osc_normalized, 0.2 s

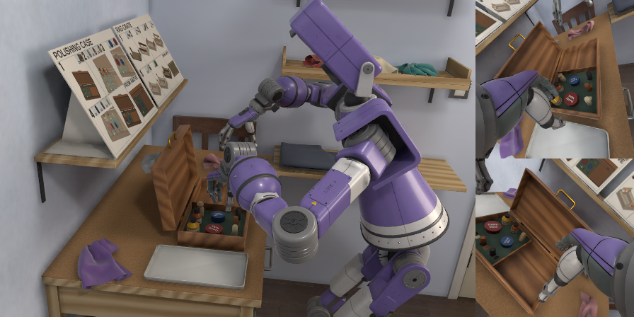R 419 -243 222, 0 0 -100, 96 29 0, 96, tips 15 -12 123, 21 106 124, 4 106 125, -13 107 122. L 425 96 173, 0 0 -100, -60 80 0, 50, tips 15 -15 125, 24 -79 126, 6 -80 126, -10 -40 66. Base. Camera 278 1276 826, 9 -92 -39, -99 -12 5

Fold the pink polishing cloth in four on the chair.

[0.000, 0.000, 0.000, 0.000, 0.000, 0.000, -1.00, 0.000, 0.000, 0.000, 0.000, 0.000, 0.000, 0.000, 0.000, 0.000, 0.000, 0.000, 0.000, 0.000, 0.000, 0.000, 0.000, 0.000, 0.000, -0.04, 0.000, 0.000, 0.000, 0.000, 0.000, 0.000, 0.000, 0.000, 0.000, 0.000, 0.000, 0.000, 0.011, -0.054, -0.019]
